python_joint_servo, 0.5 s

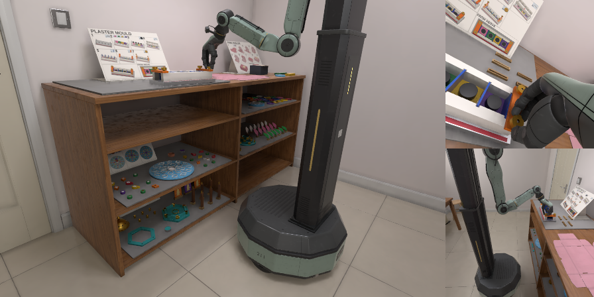R joints -20 -1 118 -21 -86 32, 536 103 978, 0 0 -100, 96 -28 0, 17, tips 15 38 148, 31 73 150, 9 74 149, -14 51 68. Torso joints 777. Base. Camera -509 1182 1045, 61 -71 -35, -75 -66 2
arm.servo_j([-0.347, -0.014, 2.063, -0.368, -1.506, 0.556])
arm.gripper.move(0.017)
arm.move_thumb(0.015, 0.038, 0.148)
arm.move_index(0.031, 0.073, 0.150)
arm.move_middle(0.009, 0.074, 0.149)
arm.move_ring(-0.014, 0.051, 0.068)
torso.move(0.777)
base.move(0.000, 0.000, 0.000)

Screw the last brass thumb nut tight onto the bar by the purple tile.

arm.servo_j([-0.370, -0.003, 2.050, -0.418, -1.536, 0.642])
arm.gripper.move(0.002)
arm.move_thumb(0.031, 0.069, 0.135)
arm.move_index(0.028, 0.058, 0.144)
arm.move_middle(0.007, 0.059, 0.143)
